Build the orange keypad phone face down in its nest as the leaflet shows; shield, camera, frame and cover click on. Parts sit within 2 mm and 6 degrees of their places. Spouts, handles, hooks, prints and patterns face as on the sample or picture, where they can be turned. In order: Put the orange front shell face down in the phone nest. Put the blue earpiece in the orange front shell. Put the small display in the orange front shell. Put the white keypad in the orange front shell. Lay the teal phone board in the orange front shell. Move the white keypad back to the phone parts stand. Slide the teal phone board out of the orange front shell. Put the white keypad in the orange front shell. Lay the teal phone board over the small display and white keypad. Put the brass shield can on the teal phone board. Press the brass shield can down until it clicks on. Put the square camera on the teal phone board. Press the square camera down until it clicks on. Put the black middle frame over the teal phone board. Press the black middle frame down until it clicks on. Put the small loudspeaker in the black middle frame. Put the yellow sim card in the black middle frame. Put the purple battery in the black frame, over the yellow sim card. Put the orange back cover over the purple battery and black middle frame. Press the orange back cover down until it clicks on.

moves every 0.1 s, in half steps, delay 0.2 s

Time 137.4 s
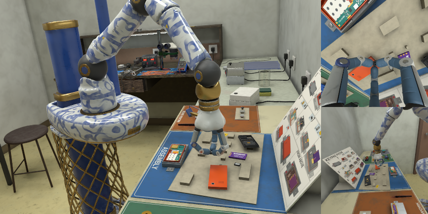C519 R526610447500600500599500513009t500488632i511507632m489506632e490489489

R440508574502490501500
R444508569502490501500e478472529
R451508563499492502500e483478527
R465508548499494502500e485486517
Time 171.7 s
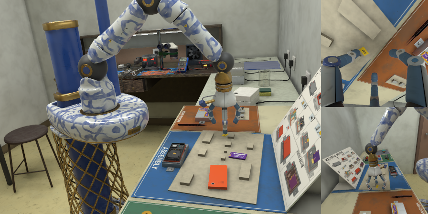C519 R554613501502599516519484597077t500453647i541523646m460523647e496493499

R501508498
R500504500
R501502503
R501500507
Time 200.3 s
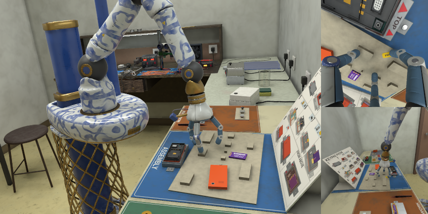C519 R530615469510599487534509594078t500453646i541524647m460524647e486483498

R503502499500488500500
R500500500500494500500i499498500
hold
Ri499499500
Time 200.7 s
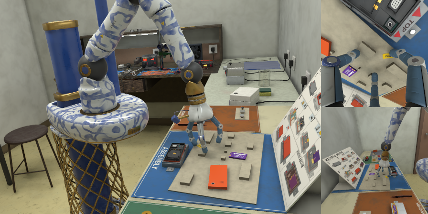C519 R531615469512599489522508597078t500453646i541524647m460524647e485483495

R500500500
Ri500501500
R500494500500496500500e500498509
R501490503500490500500e495494506
R504492506500478500500e491496491
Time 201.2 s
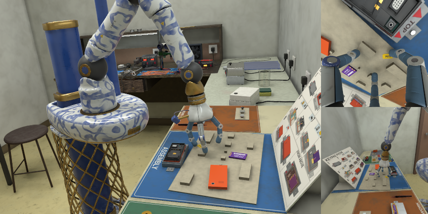C519 R531615469512599490521508597077t500453646i541523647m460524647e485483496

R507498510499464502500
R509500513501450503500
R508500517501442503500
R509502515502442501500
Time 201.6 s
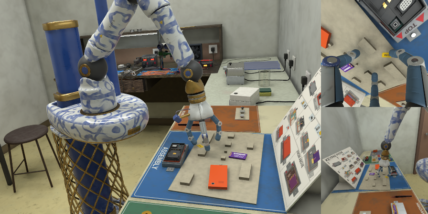C519 R532614471513599493494508600078t500453646i540523647m460524647e483483493

R509502515501448498500
R507502510501462498500
R504502506500478500500
R501504503500490500500
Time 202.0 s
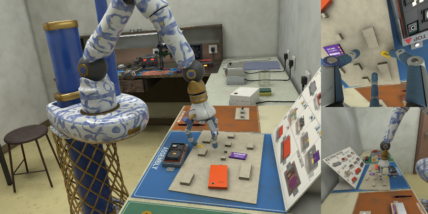C519 R534614474515599499457507590078t500453646i540523647m460524647e481483486

R500506500
R500506500
hold
R502502501
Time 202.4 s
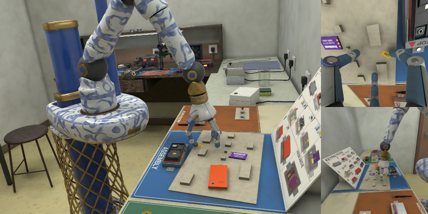C519 R534615474515599500453507588078t500453646i540523646m460524647e482484485

R504502500
R509502500
R513502500
R518502499
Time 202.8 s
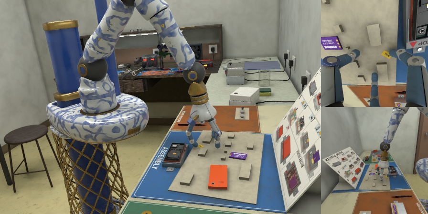C519 R535615474514599500453507588079t500453646i543525646m460524647e482485485

R520502500i497498501
R518502499i496498501
R515502500i495497500
R509502500i494497500
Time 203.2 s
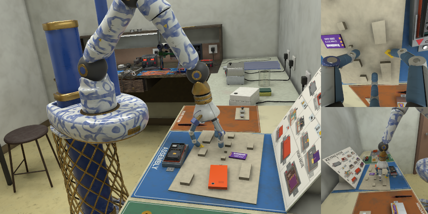C519 R538615474514599500453507588080t500453646i544526647m460524647e484486485

Ri495497500
Ri497498500
hold
Ri500499500
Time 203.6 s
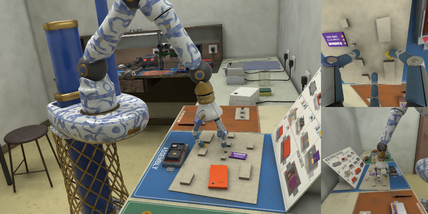C519 R539615474514599500453507588077t500453646i539523647m460524647e484486485

R500500500501502498500
R496498498500504496500i500499500
R495496497500508496500i500501500
R493496501501516498500i501501500
R494498504500520500500
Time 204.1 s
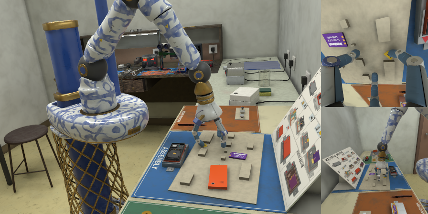C519 R539615474516599499457508590076t500453646i539522647m460524647e483485485

R496502505500520500500
R497502505500514500500
R499502502
R504502500500502500500
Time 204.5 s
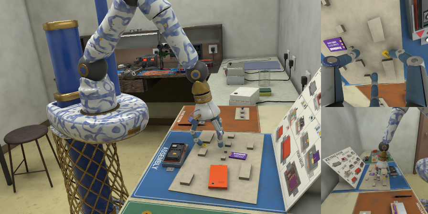C519 R538615475516599497469508595077t500453646i540523647m460524647e484485489

R508500497i501501500
R511500496
R516502494
R521502492
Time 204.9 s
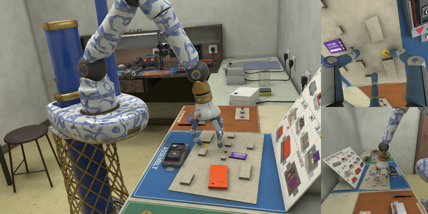C519 R539615474516599497470507595078t500453646i542524646m460524647e485485489

R524500491
R522500490i497498500
R519500493
R515500496i498498500
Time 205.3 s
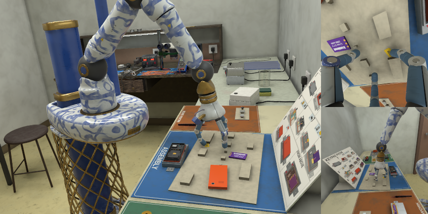C519 R543615473515599497470507595079t500453646i542525646m460524647e487487488

R508500497i499499500
R503498497
R498494499
R497486501
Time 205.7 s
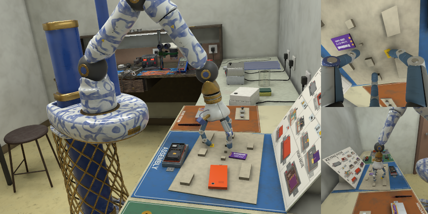C519 R546615472516599497470508595077t500453646i540523646m460524647e487488487

R497480501
R500480500
R500484500
R500490500
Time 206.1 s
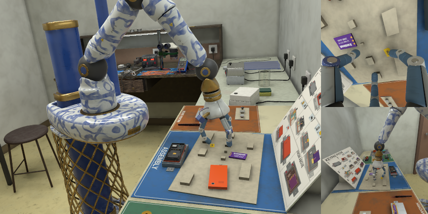C519 R546612472516599497470508595077t500453646i540523646m460524647e485486488

hold
hold
hold
R497496501t500505497i495497497m505497497
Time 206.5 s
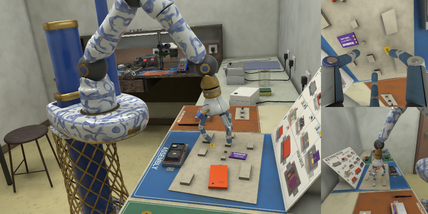C519 R546610472516599497470508595077t500453646i540523646m460524647e485485488

R497494501499500502500t500510492i490494490m510494490
R495496502500500504500t500512489i489494488m510494489
R492498503502500505500t500512489i490494489m510494489
R490500502501500507500t500510493i491495494m509494493e504500506
R490500502501500507500i491495498m509494497e506502507
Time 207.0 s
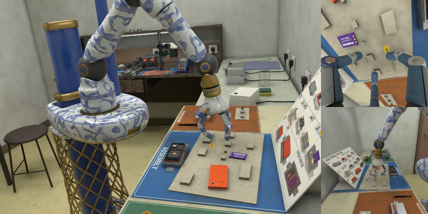C519 R545610472514599497470507595053t500465637i529517636m470518637e484485488

R491500505503500508500i495497499m506497499e503502503
R490500502501500507500t500502500i496497500m505497500
R490500502501498507500t500505500i496498500m504498500
R489502504501498507500t500507500
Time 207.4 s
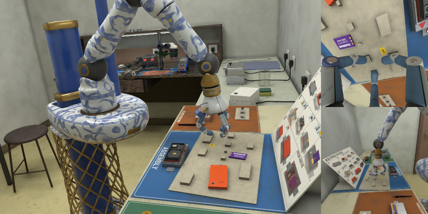C519 R542610473508600499470504595034t500473633i521512633m479512633e485485490

R489510504501500507500t500505498i495498497m505497497
R492518503501500507500t500501500i499499500m501499500
R492524503501500507500t500500499i498498499m503498499
R490524502502500505500t500505498i492495496m508495496
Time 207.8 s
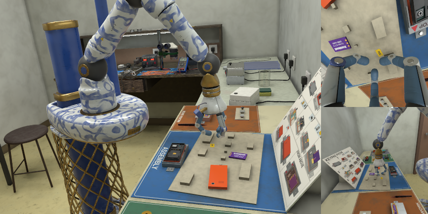C519 R540612474503600499469501595023t500479632i516510631m484509631e487487489

R493518501502500505500t500501500i499499500m501500500
R497512503t500500501i502502501m497502501
R499506502i505503503
hold
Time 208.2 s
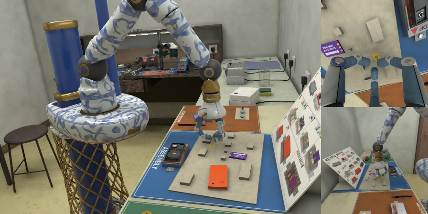C519 R538616474499600501469499595016t500481631i513507630m487507630e489489489

hold
R500504500
R500510500
R501514498
